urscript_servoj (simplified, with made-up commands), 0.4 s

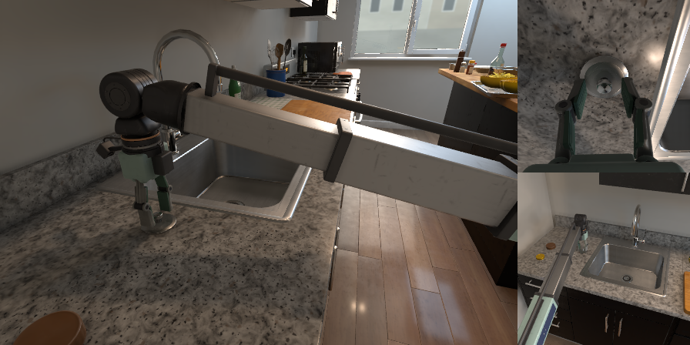R joints -8 104 228 209 0 -104 8, 912 124 952, 0 0 -100, 1 -100 0, 45. Torso joints 476. Base. Camera 562 499 1254, 31 -85 -43, -94 -33 -2
servoj([-0.1439, 1.8112, 0.228, 0.209, -0.0035, -1.8121, 0.1332])
rq_move(135)
set_torso([0.476])
set_base([0.000, 0.000, 0.0000])

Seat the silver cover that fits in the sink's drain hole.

servoj([-0.1439, 1.8068, 0.227, 0.209, -0.0037, -1.8077, 0.1332])
